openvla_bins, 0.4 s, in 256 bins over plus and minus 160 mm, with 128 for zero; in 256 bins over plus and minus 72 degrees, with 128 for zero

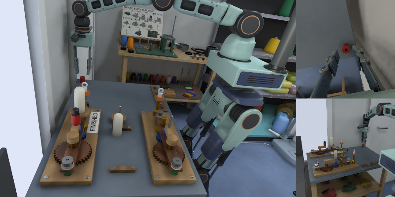R -325 -144 995, -14 88 45, -98 -6 -19, 39. Base. Camera 447, 15 -88 -46

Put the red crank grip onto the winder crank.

127 133 131 129 128 128 71 128 128 128
